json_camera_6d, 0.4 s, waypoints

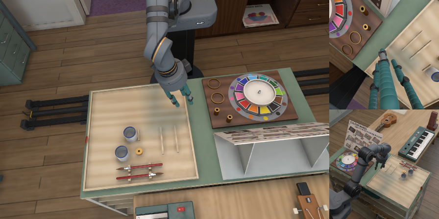R 76 -40 897, 32 46 83, 0 87 -49, 48. Base. Camera 880, -7 -50 -87
{"arm": {"position": [0.076, -0.040, 0.897], "rotation": [0.947, -0.158, -0.278, 0.003, 0.874, -0.486], "gripper": 0.048}, "base": [0.000, 0.000, 0.000]}

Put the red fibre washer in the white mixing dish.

{"arm": {"position": [-0.008, -0.004, 0.889], "rotation": [0.838, 0.198, -0.508, -0.386, 0.873, -0.298], "gripper": 0.048}, "base": [0.000, 0.000, 0.000]}
